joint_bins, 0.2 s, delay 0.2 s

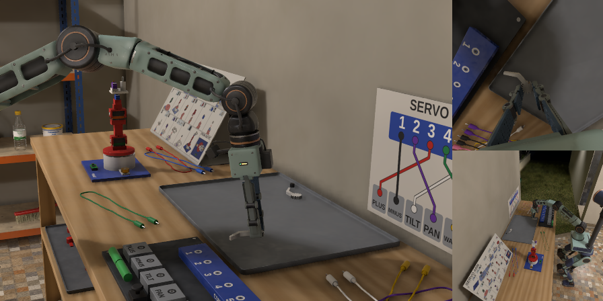R joints 23 57 -15 55 14 61 -1, 633 -357 66, 13 -9 -99, 58 81 0, 25. Torso joints 287. Base. Camera 91 -1402 540, 39 88 -25, 91 -40 1

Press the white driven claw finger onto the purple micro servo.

115 104 131 155 122 124 122 0 128 128 128 128
